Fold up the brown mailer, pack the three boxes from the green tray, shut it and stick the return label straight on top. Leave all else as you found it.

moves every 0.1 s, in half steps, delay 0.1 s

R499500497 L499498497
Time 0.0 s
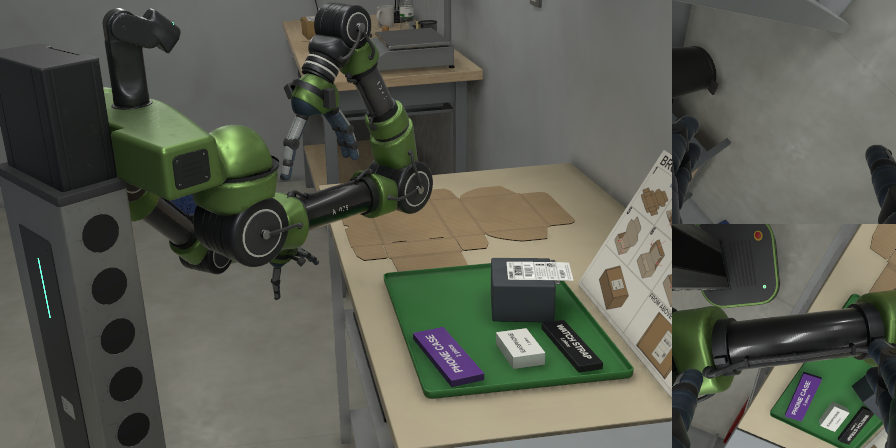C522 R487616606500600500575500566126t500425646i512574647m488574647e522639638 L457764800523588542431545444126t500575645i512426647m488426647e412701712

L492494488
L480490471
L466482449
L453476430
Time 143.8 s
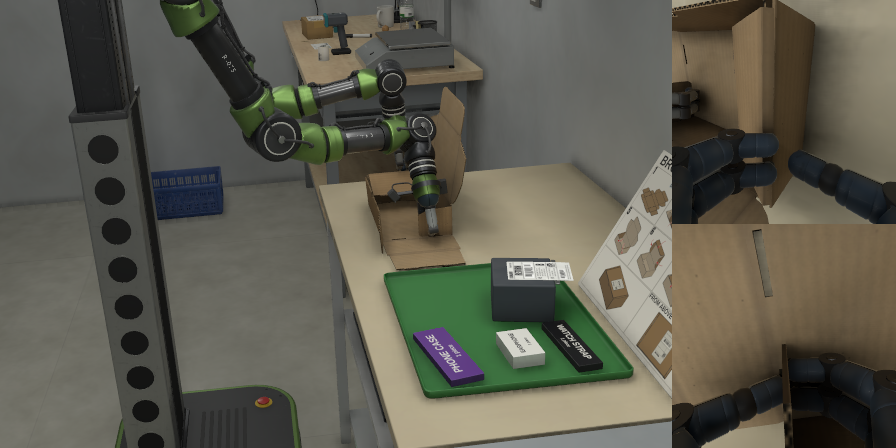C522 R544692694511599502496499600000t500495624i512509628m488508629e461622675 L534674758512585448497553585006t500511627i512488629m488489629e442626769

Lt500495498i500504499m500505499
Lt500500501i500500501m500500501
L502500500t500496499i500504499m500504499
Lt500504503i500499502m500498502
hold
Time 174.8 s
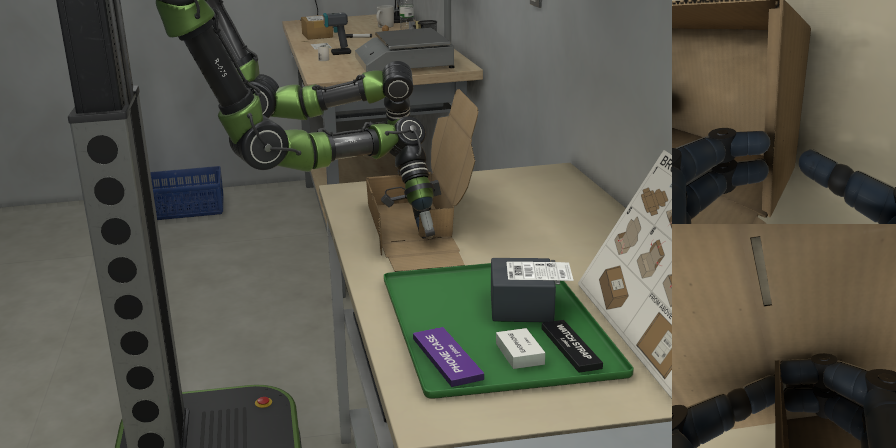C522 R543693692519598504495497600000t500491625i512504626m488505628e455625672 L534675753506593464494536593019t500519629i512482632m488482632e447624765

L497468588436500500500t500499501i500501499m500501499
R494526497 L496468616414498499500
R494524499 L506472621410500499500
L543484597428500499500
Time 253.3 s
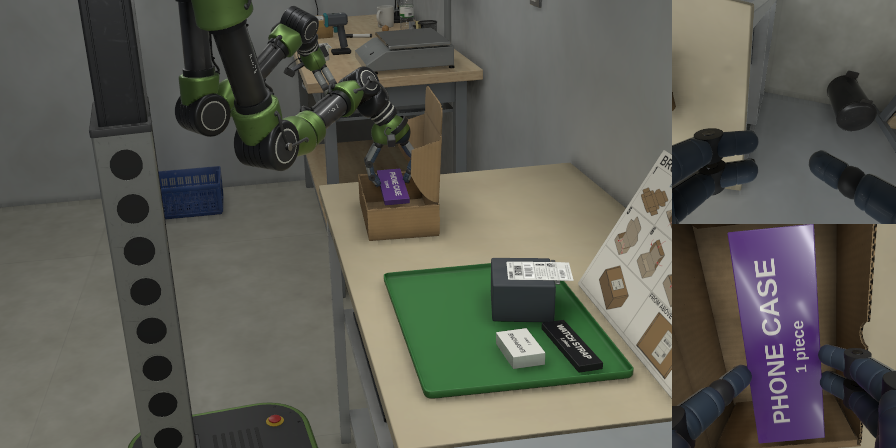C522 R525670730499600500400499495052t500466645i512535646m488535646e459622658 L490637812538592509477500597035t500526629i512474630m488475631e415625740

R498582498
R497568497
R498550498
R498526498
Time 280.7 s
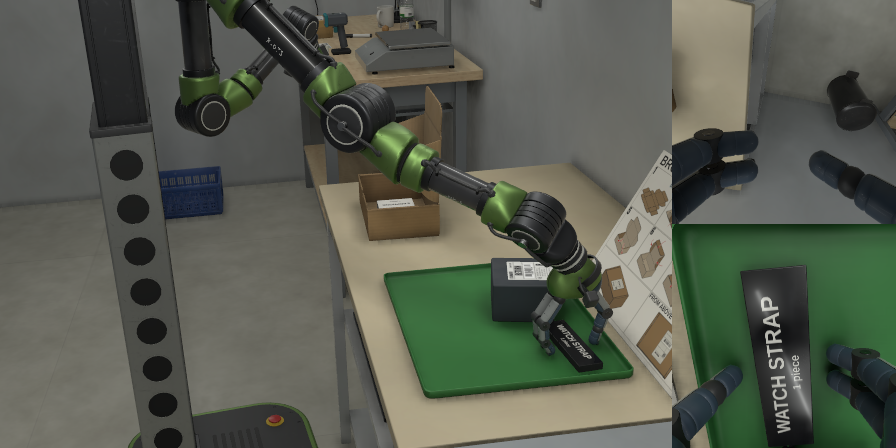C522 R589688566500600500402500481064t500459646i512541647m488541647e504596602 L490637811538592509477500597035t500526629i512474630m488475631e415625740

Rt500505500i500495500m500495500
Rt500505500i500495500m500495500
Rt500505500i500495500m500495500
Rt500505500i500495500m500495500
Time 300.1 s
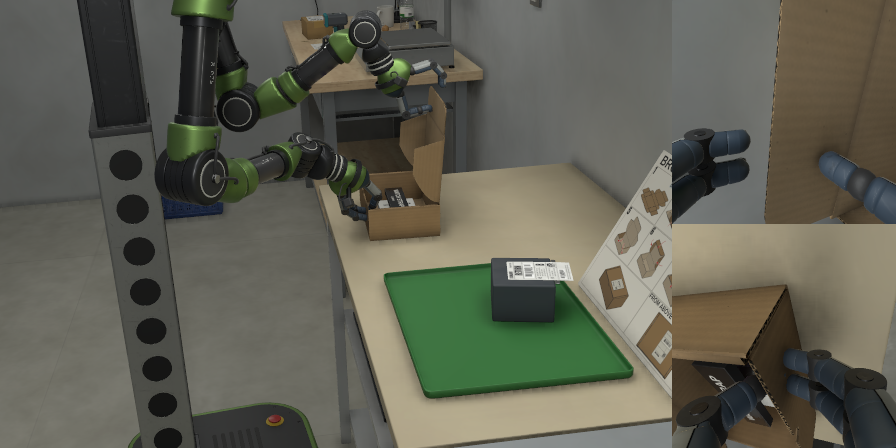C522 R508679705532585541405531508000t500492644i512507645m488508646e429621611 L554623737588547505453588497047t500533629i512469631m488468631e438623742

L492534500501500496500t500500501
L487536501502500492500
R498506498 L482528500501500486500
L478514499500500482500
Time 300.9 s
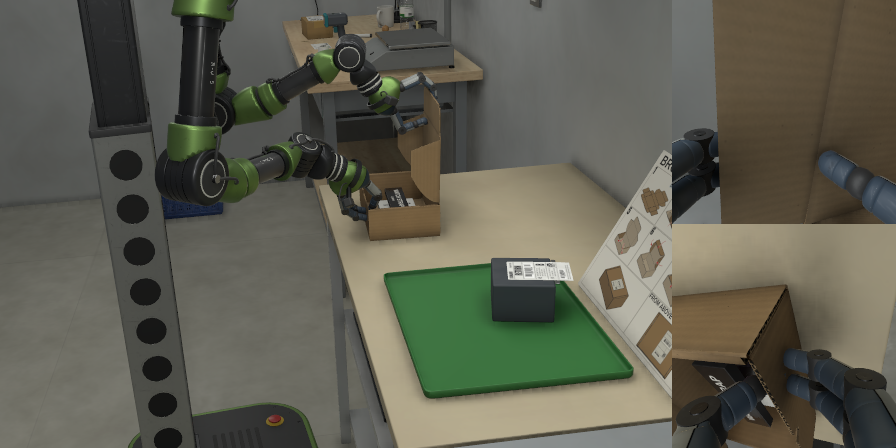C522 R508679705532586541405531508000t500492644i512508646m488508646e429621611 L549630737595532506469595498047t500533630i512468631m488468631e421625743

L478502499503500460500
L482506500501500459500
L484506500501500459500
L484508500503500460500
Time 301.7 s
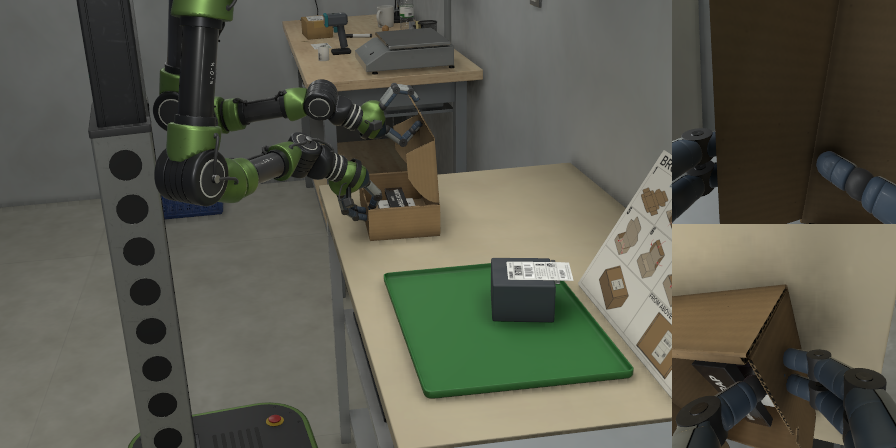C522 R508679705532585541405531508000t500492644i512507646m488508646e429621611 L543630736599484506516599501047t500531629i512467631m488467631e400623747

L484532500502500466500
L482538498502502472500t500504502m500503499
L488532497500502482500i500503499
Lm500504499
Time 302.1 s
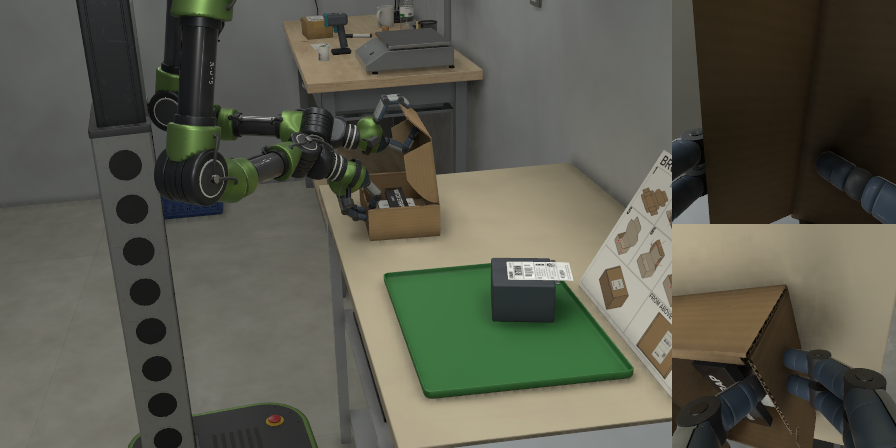C522 R508679705532585541405531508000t500492644i512507646m488508646e429621611 L539634736593463506537593503049t500532629i512466631m488466631e398623747

Lt500501500i500505499m500505499
Lt500499500
Li500506499m500506499
L501506504502498502500
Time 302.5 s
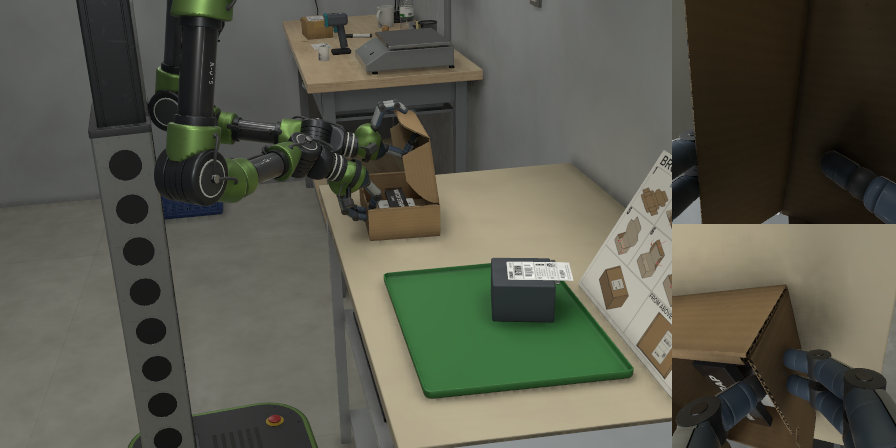C522 R508679705532585541405531508000t500492644i512507646m488508646e429621611 L538636736591459505541591502051t500534630i512466631m488466631e398623747

L501518504501498515500i500506499m500506499
L499532504500498529500
L501538504497498538500i500505499
L503540503496500542500
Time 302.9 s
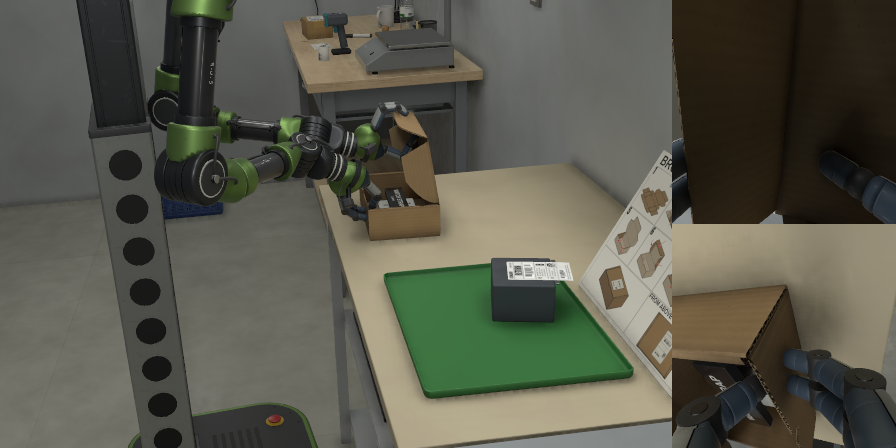C522 R508679705532585541405531508000t500492644i512507646m488508646e429621611 L538638736594466506534594502048t500533630i512468631m488468631e397623748

L508538502498500543500m500505498
L512542501498500545500i500507498
R500508498 L516546502498500545500i500510497m500510497
L522548501498500547500i500512497m500512497
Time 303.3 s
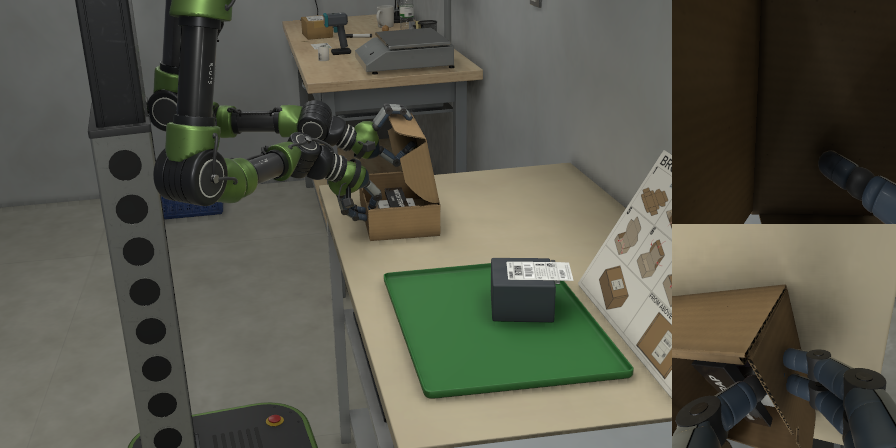C522 R508679705532585541406532509000t500492644i512507646m488508646e429621611 L539643736599490506510599501053t500533630i512463632m488463631e398623747

R500510498 L526546502498500547500i500513497m500513497
L528550502497500549500i500516496m500516496
L534538504498500547500i500515496m500515496
L534526502498500543500
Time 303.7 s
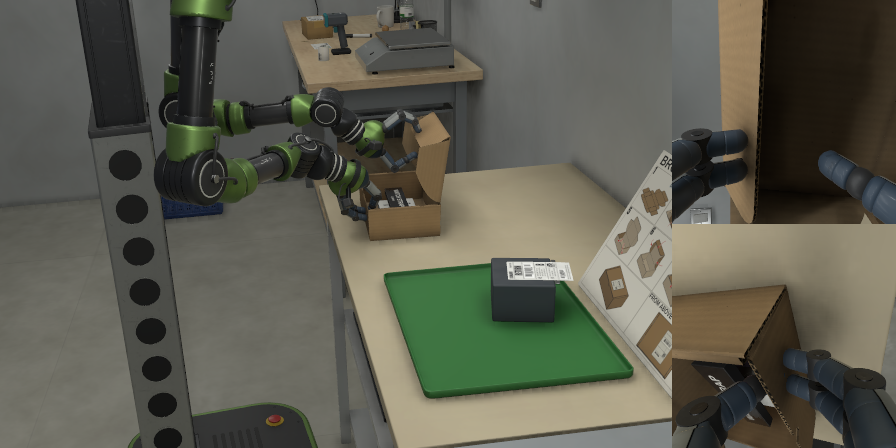C522 R508679705532585541406532509000t500492644i512507645m488508646e429621611 L542650736598517506483599499046t500533630i512470630m488470629e406624746

R500508498 L524514501499500531500m500504500
Li500501500m500500501
Li500499502m500498502
R500506498 Li500497502m500496502
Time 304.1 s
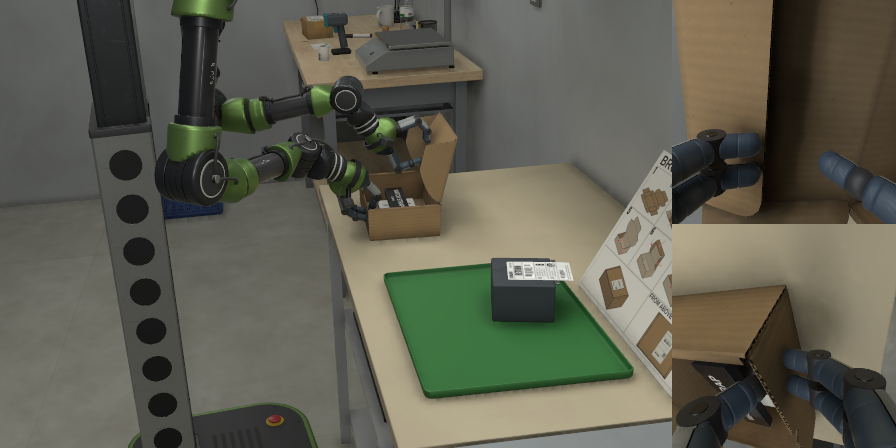C522 R508679705532585541405531508000t500492644i512507646m488508646e429621611 L547654737593535506465594498039t500533630i512477628m488477628e416625744

Li500495502m500495502
R500508498 Li500495502m500495502
Li500495502m500495502
Li500495501m500495501
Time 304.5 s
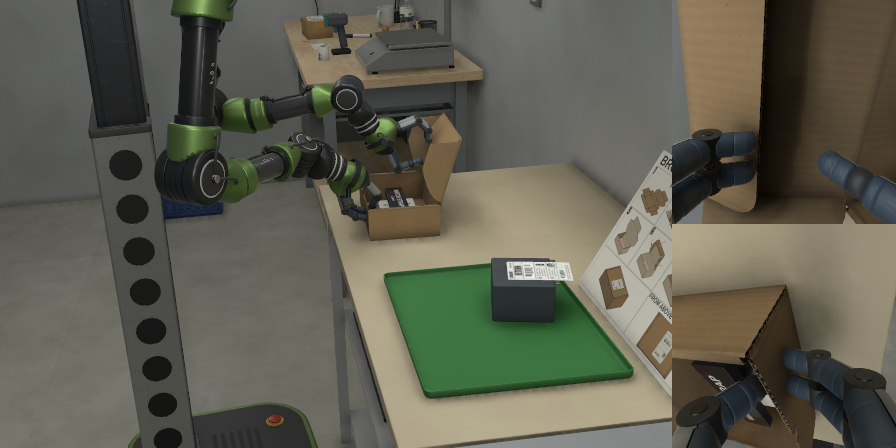C522 R508679705532586541405531508000t500492644i512507646m488508646e429621611 L547654737593536506464593498043t500533630i512473629m488472630e416625744

Li500495501m500496501
Lm500497501
Lm500498501
hold
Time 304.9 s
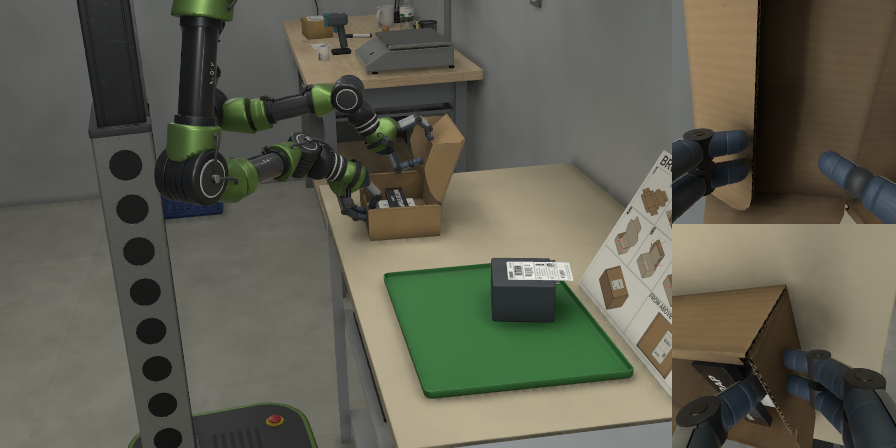C522 R508679705532585541405531508000t500492644i512507646m488508646e429621611 L547654737593536506464593498048t500533630i512468631m488468631e416625744

Li500501500
hold
hold
R500506498t500511495i500492497m500491497 L472496498500500484500t500499500i500502500m500501500
R500504498t500501500i500499500m500499500 L439486498501500467500t500494498i500505499m500505499
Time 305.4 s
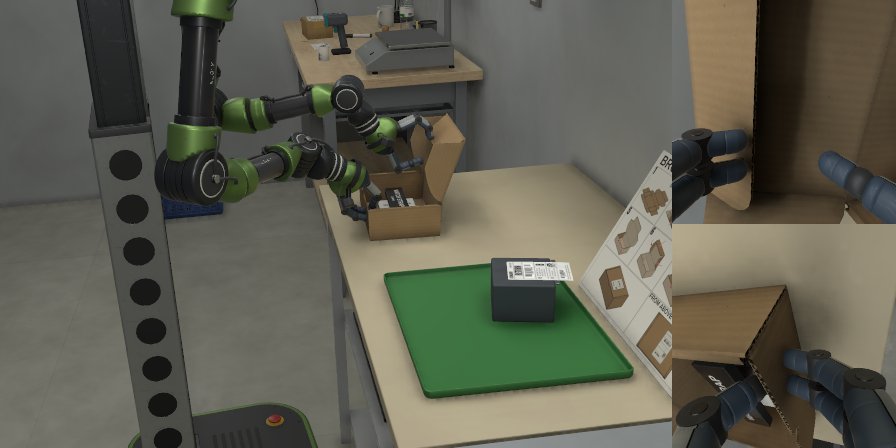C522 R508679705532585541405531508000t500492644i512507646m488508646e429621611 L547654737593535506465594498048t500533630i512467631m488467631e416625744

Rt500499500i500501500m500501500 L401472504501500467500i500505499
Rt500498500i500503500m500503500 L381456516t500496499
Rt500497500i500504500m500504500 L375454535500502498500t500502501i500500501m500500501
Rt500492500i500509500m500509500 L379460554502502511500
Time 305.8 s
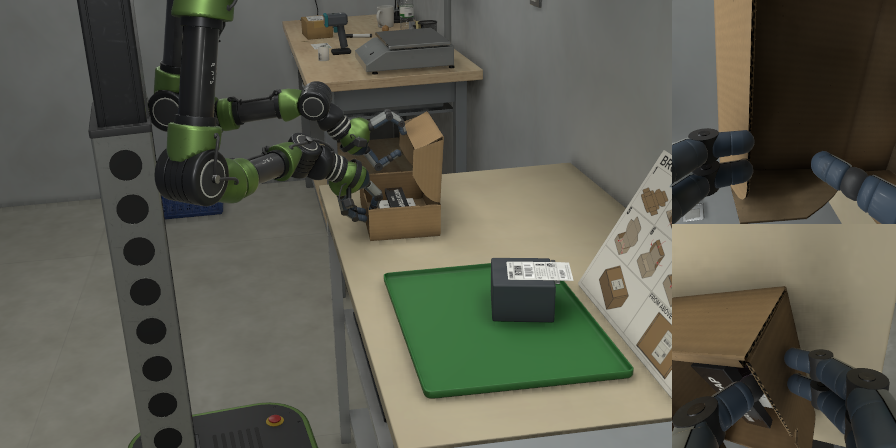C522 R508679704532586541405531508004t500489645i512510646m488510646e429621611 L530648738598521506479598499039t500528628i512472630m488471630e397623747

Rt500482500i500516501m500516500 L397468567509506516500i500499500m500499500
Rt500483500i500516500m500516500 L419472576520512519500
Ri500512500 L460476585547528517500
R498496500i500506500 L495480595574544517500
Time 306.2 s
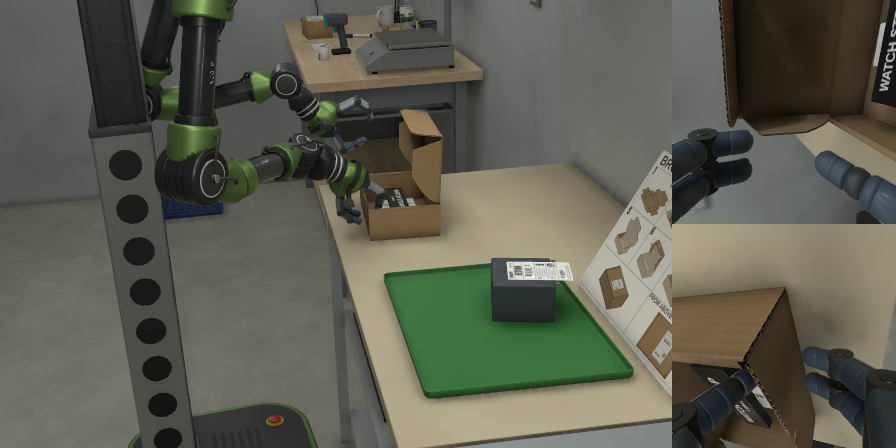C522 R508679704532586541405531508035t500473645i512525646m488525646e429621611 L512643750595530503470595507043t500530629i512471630m488471630e380617742

R495472495 L512488609591554525500
R492442492498500502500 L509496623594556536500
R489404495493500505500 L490502633588550545500
R488378508486498507500 L472506639580546553500
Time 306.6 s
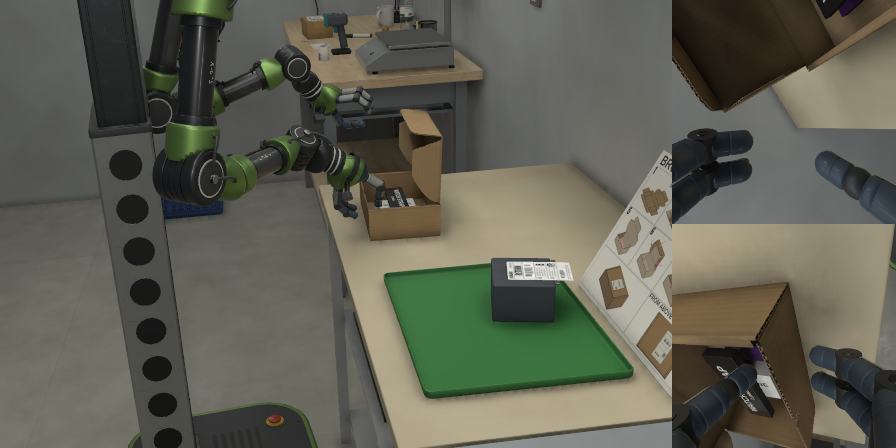C522 R507673703532586540405531508042t500470645i512529646m488529646e429620610 L513641769588547492468570563043t500530629i512470630m488470630e389620733

R491364529474496515500 L452506639569538557500
R495362550463496520500 L440504636560532559500
R497362565455494525500 L430500628552528561500
R500366570453492528500 L426496618544524559500
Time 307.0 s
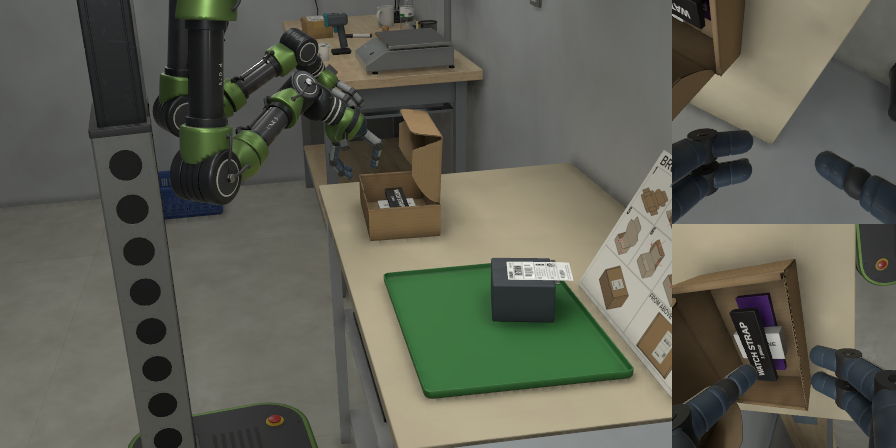C522 R506650708524594525403524502042t500470645i512529646m488529646e435623618 L504643793565576498471527592043t500530629i512470630m488470630e403623733

R524380565457492533500 L431494597532518550500
R556400558466494541500 L442492573522512538500
R597430543479496547500 L462494542514506522500
R628456531488498551500
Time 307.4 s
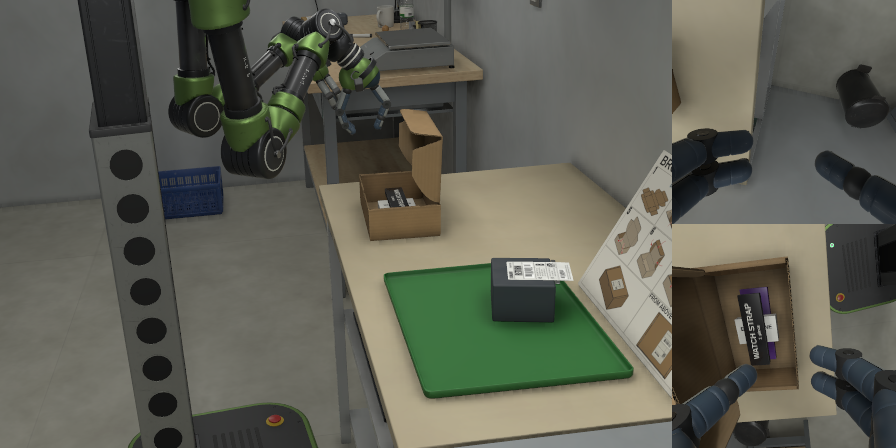C522 R511630719502600502400502495042t500470645i512529646m488529646e453624651 L492642810542591507478502597043t500530629i512470630m488470630e412625737

R645472521495500550500
R649482520499500551500
R640500518499500547500
R621522517499500541500
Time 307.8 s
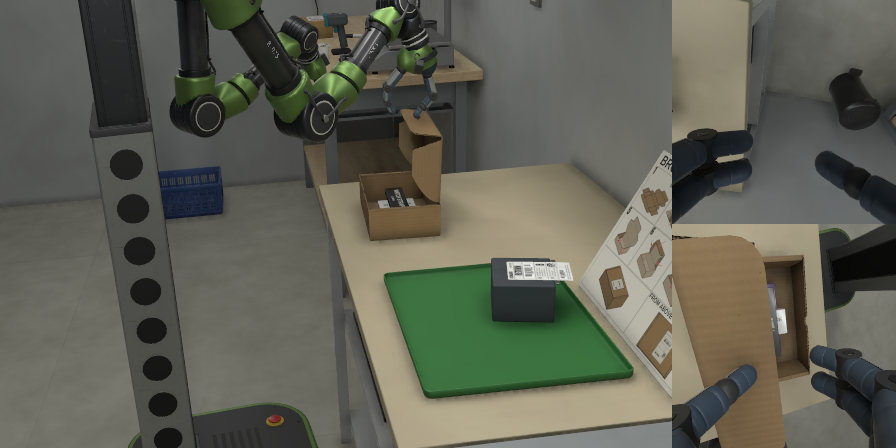C522 R536626724470595498405470494042t500470645i512529646m488529646e479612671 L491642811540591509478500598043t500530629i512470630m488470630e412625737

R575544511500500527500
R532552503
R502542498
hold
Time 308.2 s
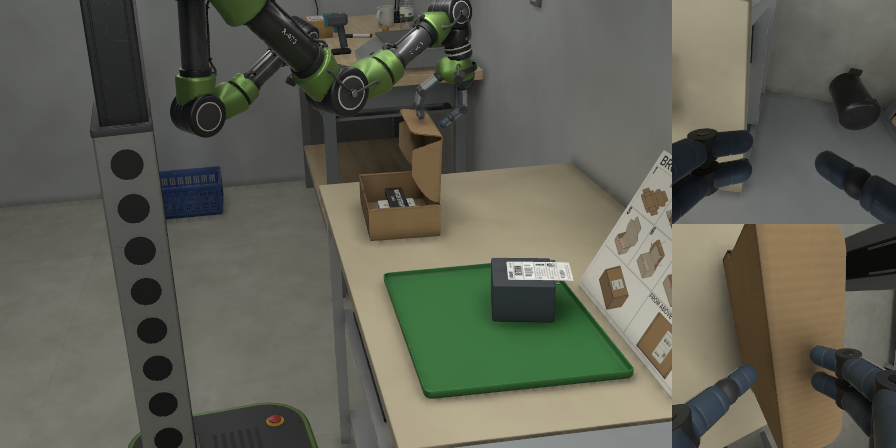C522 R549633726454589497411454495042t500470645i512529646m488529646e494601676 L491642811540591509478500597043t500530629i512470630m488470630e412625737

hold
hold
hold
L500498498
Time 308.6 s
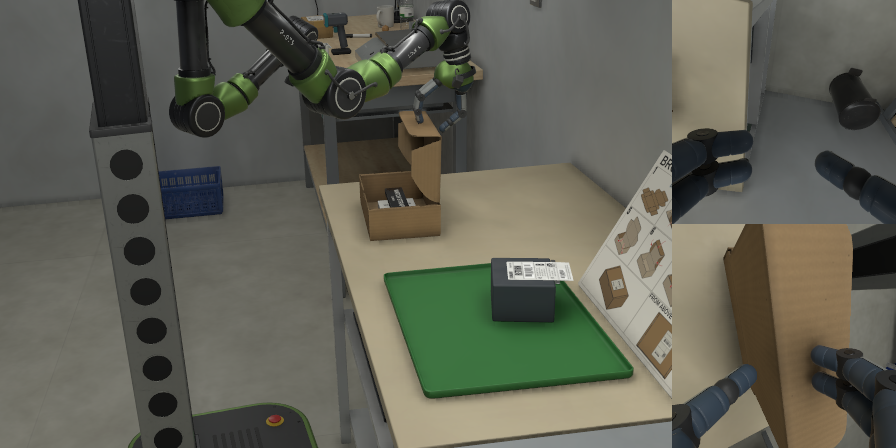C522 R549634726455589497411455495042t500470645i512529646m488529646e493602675 L491642811540591509478500597043t500530629i512470630m488470630e412625737

hold
R497500497 L499496496
R497502497m500500501
hold
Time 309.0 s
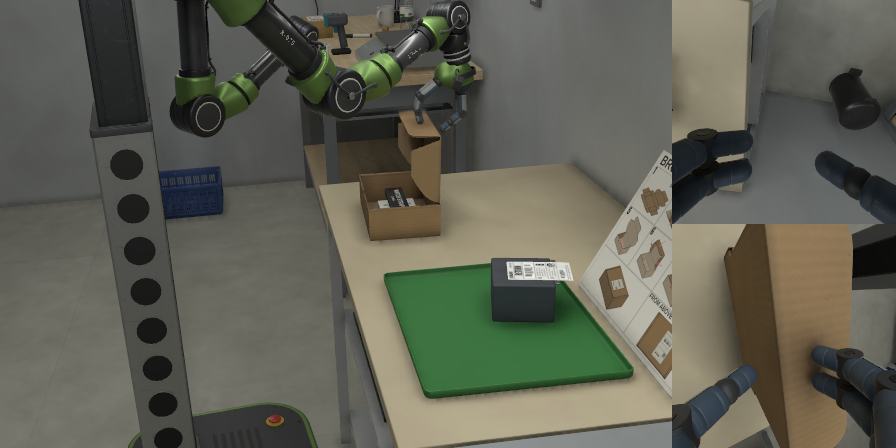C522 R549634726455589497411455495043t500470645i512530646m488529646e493602675 L491642811540591509478500597043t500530629i512470630m488470630e412625737

hold
hold
Rm500498500
R497500497500500498500
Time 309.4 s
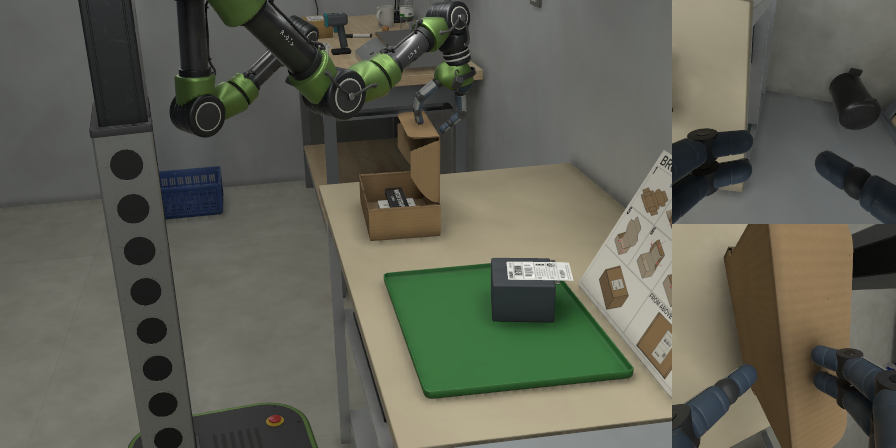C522 R549635726455589497411455495043t500470645i512529646m488531647e493602675 L491642811540591509478500597043t500530629i512470630m488470630e412625737

R488500497500500492500
R476502497501500486500
R460504495501500476500m500497499
R448506496503500470500
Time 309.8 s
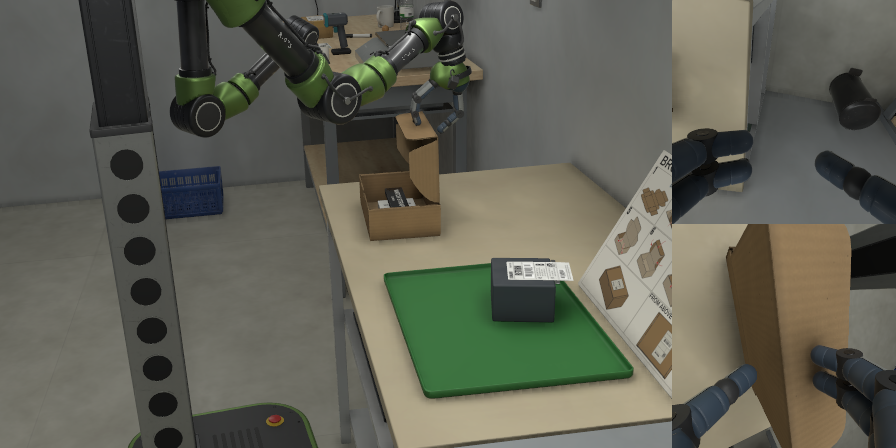C522 R547635726460592498408460494043t500470645i512529646m488530647e491604674 L491642811540591509478500597043t500530629i512470630m488470630e412625737

R440508494502500466500
R439510496502500464500
R442516495501500461500
R444520495501502459500
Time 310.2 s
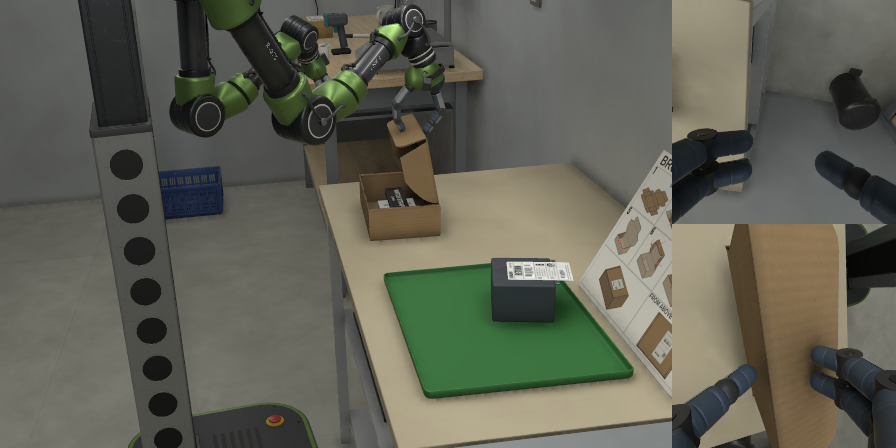C522 R537636726481598499402481494042t500470645i512529646m488528646e478613669 L491642811540591509478500597043t500530629i512470630m488470630e412625737

R444524495502500457500m500501500
R446526496504500458500
R448532496504500458500
R452536495502500457500
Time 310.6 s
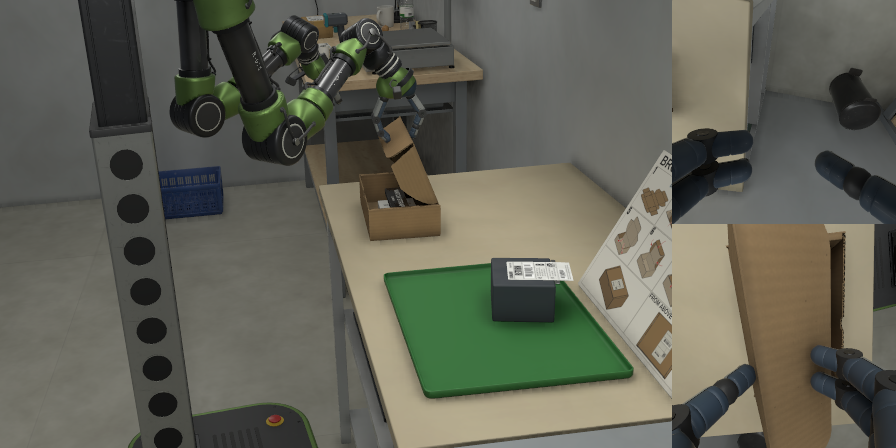C522 R528641725507600501400507495043t500469645i512529646m488528646e463620661 L491642811540591509478500597043t500530629i512470630m488470630e412625737

R456542496502500457500t500501501m500501501
R460544495501500459500
R466550496503500460500
R470552497503500460500t500502500
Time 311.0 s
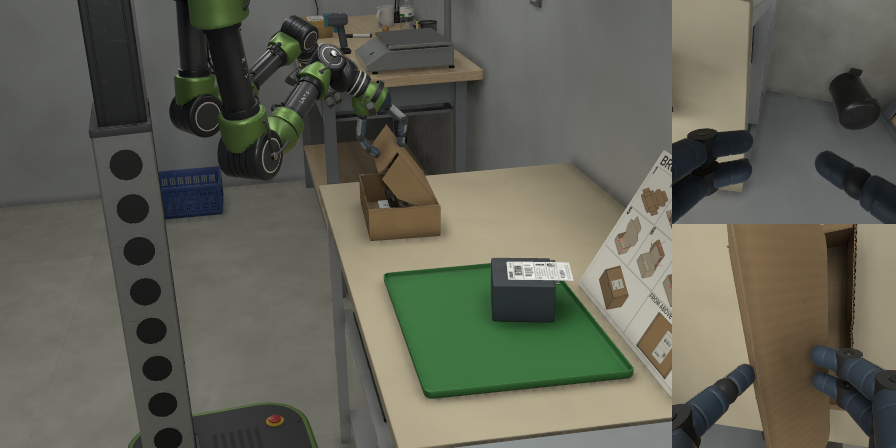C522 R522647725532595501405532495044t500469646i512529646m488530647e452624650 L491642811540591509478500597043t500530629i512470630m488470630e412625737

R472556498502500457500
R474556496502500455500m500499500 L498498498
R474556496502498455500t500502499
R476554497503498462500
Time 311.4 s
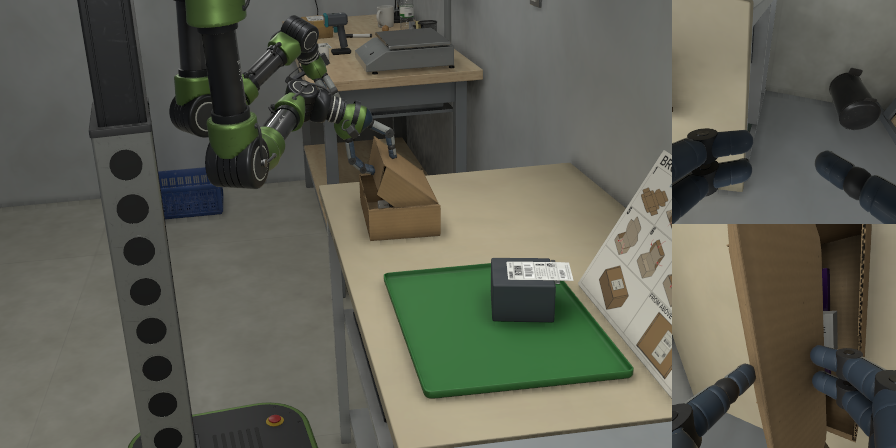C522 R517657724555583502417556496043t500469646i512529646m488530647e446625641 L491642811540591509478500597043t500530629i512470630m488470630e412625737

R482546498501498486500
R490534500499500512500t500502500
R498520500499500533500t500502500
R502508500498500543500
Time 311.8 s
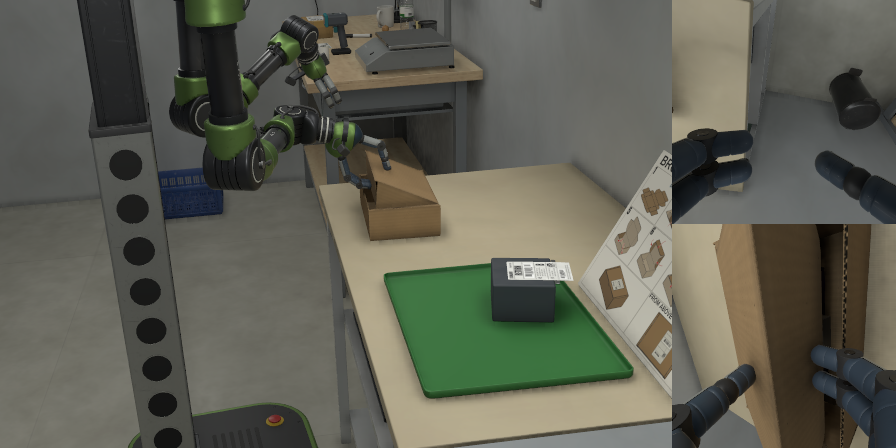C522 R515664724560580503420560496043t500469645i512530646m488530647e445625638 L491642811540591509478500597043t500530629i512470630m488470630e412625737

R504502499499500539500m500498500
R504502499499500531500t500502500m500498499
R502502498
R500500498500500508500m500497499
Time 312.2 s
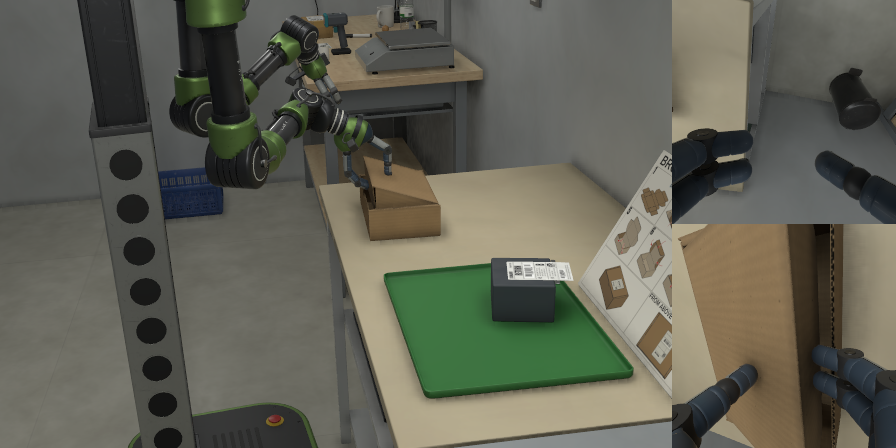C522 R515665724542591502409542495043t500470645i512530647m488530647e446625641 L491642811540591509478500597043t500530629i512470630m488470630e412625737

Ri500498500
Rt500501500
hold
R500502498500500502500
R496504499498500508500i500498500m500497499
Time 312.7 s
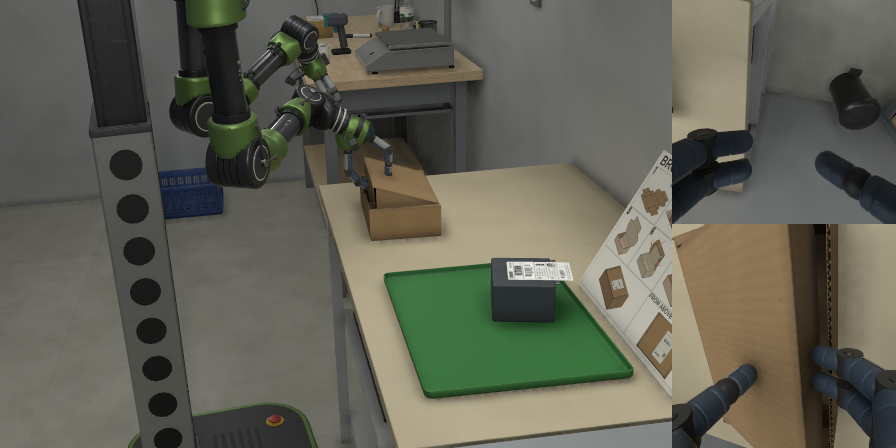C522 R515665724540592502408540495043t500470645i512530647m488530647e446625641 L491642811540591509478500597043t500530629i512470630m488470630e412625737

R490506498498500518500
R488506499499500533500
R486506497498500545500i500498500m500497500
R486508499498500553500
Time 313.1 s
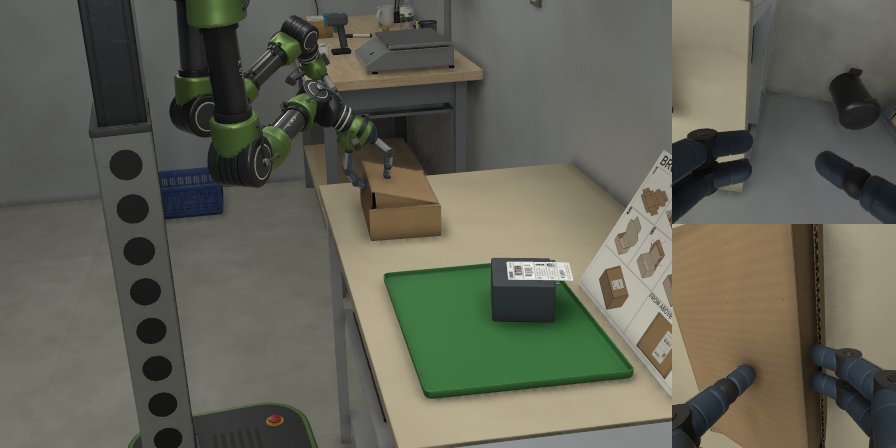C522 R513666724527596501404527495043t500469646i512529647m488528646e447625643 L491642811540591509478500597043t500530629i512470630m488470630e412625737

R484514498498500553500i500500499m500501501
R484518498498500545500i500501500
R486518497499498533500
R490512498500498518500m500501500
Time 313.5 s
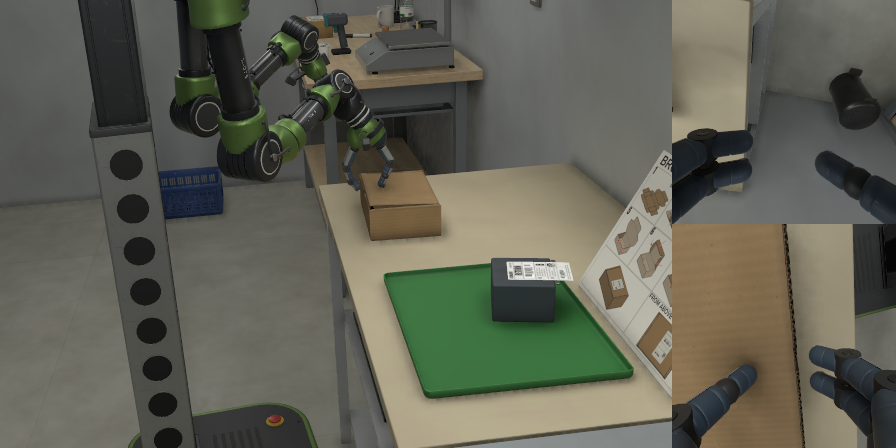C522 R510669724498600500400498495041t500470646i512528646m488528647e451624648 L491642811540591509478500597043t500530629i512470630m488470630e412625737

R497506497500500508500
hold
R498500498
hold
hold
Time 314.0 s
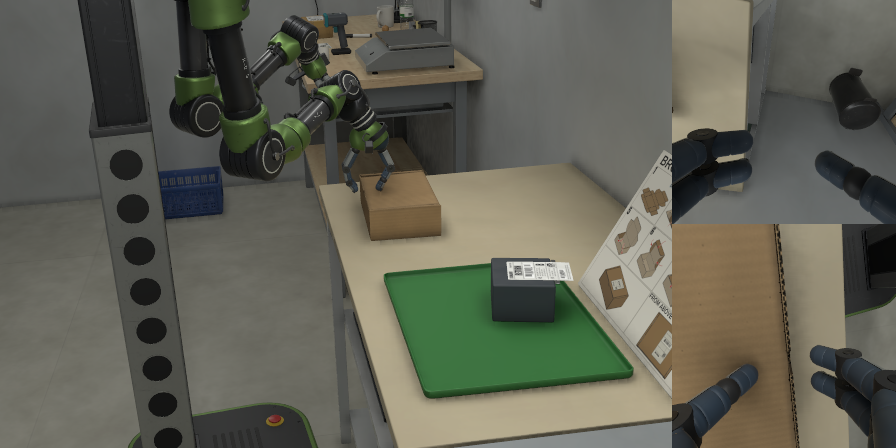C522 R509670724492600500400492494041t500471645i512529647m488529647e453624650 L491642811540591509478500597043t500530629i512470630m488470630e412625737

hold
R498506498t500499500
R498510498
R498514498
R497516497
R497518497
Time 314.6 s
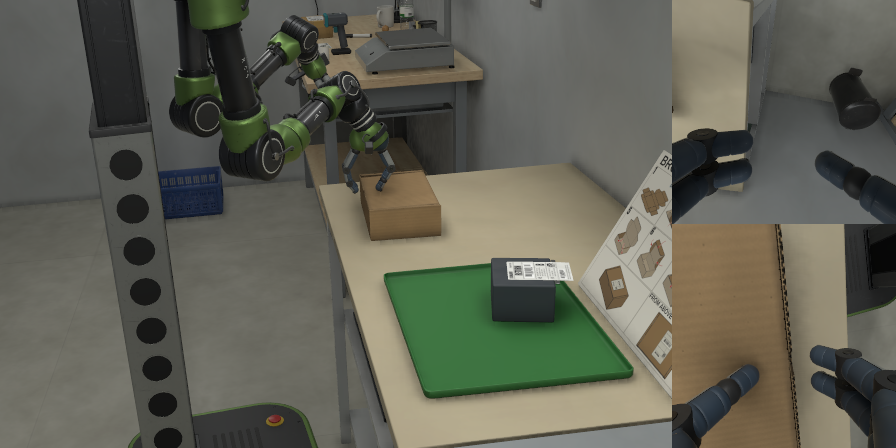C522 R510670724493600500400493494040t500472644i512529647m488529647e452624650 L491642811540591509478500597043t500530629i512470630m488470630e412625737

R497518497t500497501
R497520497t500496502
hold
Rt500495503
R495520497t500494503
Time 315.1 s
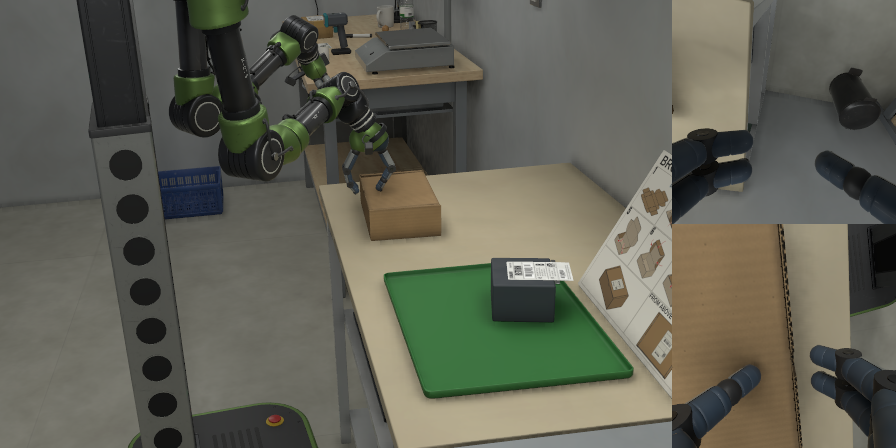C522 R510670724494600500400494495039t500473644i512529647m488529647e452624649 L491642811540591509478500597043t500530629i512470630m488470630e412625737

Rt500493503
Rt500492503
hold
Rt500491503
R494522499t500491503
R492522498t500490503
R490522498t500490503
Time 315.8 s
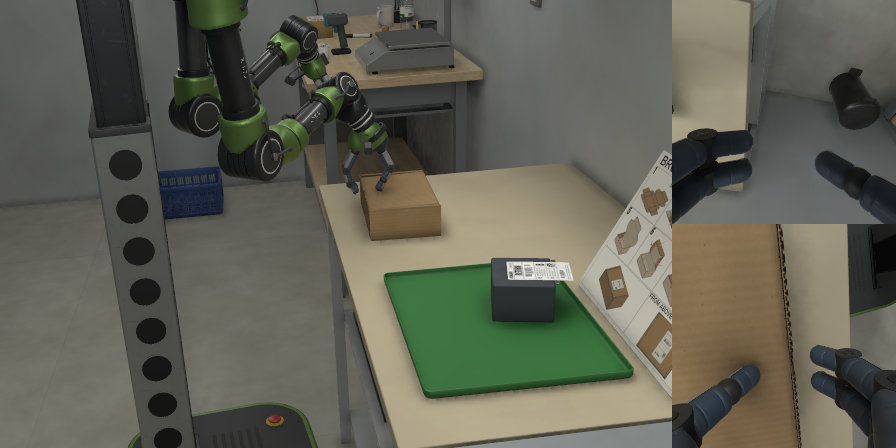C522 R510670724495600500400495495039t500472645i512529647m488529647e452624649 L491642811540591509478500597043t500530629i512470630m488470630e412625737

R490520498t500490503 L502500500500500502500
hold
R492522498
Rt500492502
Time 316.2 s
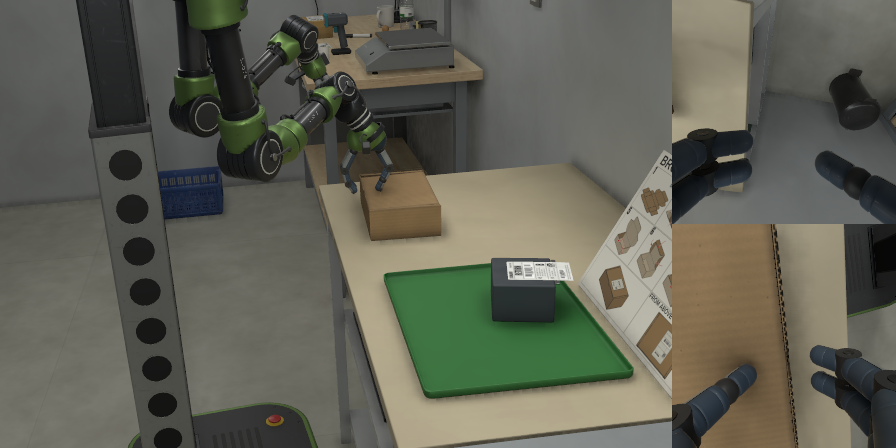C522 R509670724495600500400495495042t500469646i512529647m488529647e452624649 L491642811539591509478500598043t500530629i512470630m488470630e412625738

hold
R495522497
Rt500494502
R497522497
Rt500495502
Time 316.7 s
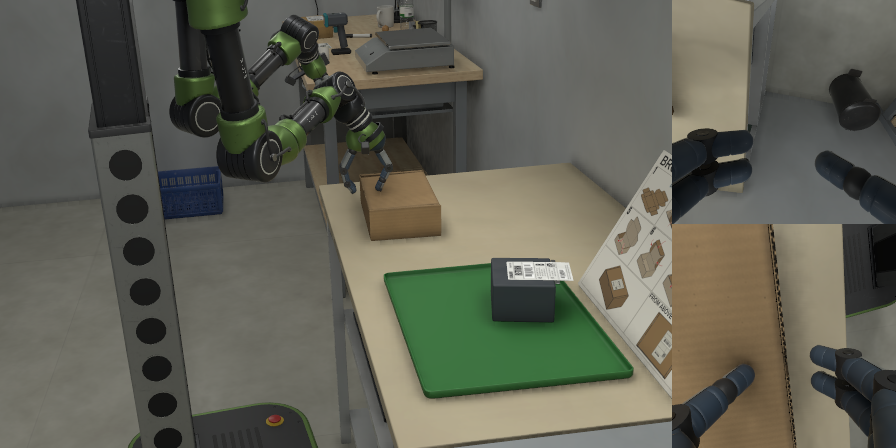C522 R508670724495600500400495495044t500468646i512529647m488529647e452624649 L491642811539592509478500597043t500530629i512470630m488470630e413625738

hold
Rt500498501i500499500m500499500
R497516497t500504499i500496499m500497499
R497506497t500509498i500493499m500493499
R499478496t500513497i500491498m500491498
R502448490498500508500t500513497i500493498
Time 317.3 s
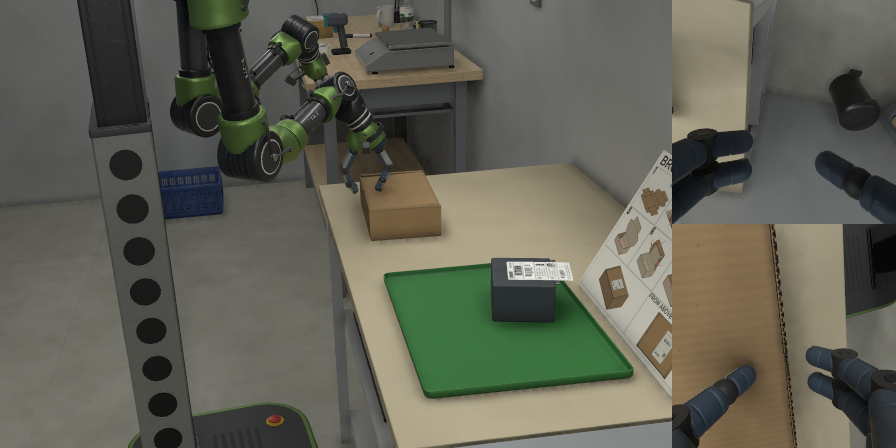C522 R509670724494600500400494494036t500472645i512524646m488524646e452624649 L491642811539592509478500597043t500530629i512470630m488470630e413625738

R518420475498502508500t500496501i500505501m500505501
R535418455496506509500
R560440427493510515500
R582464404489514520500t500497501
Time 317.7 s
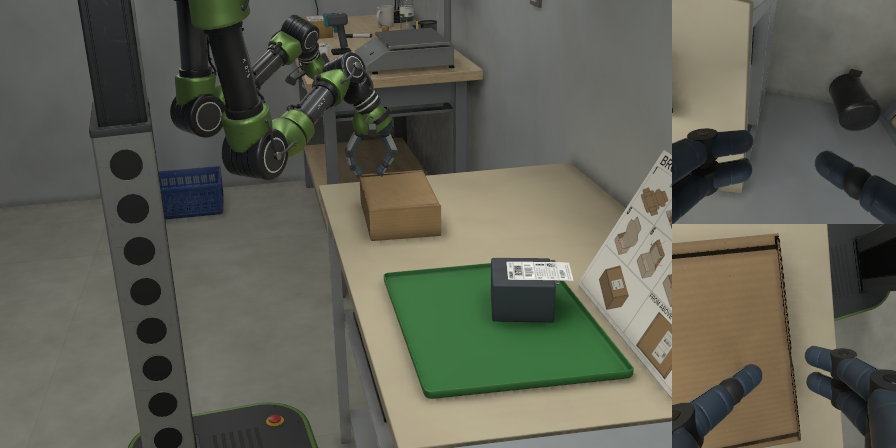C522 R513658719489599498401489497036t500473645i512526646m488526646e454624650 L491642811539592509478500597043t500530629i512470630m488470630e413625738

R596484385488514524500
R602490378490516524500
R601494373492516525500
R601494373494516525500
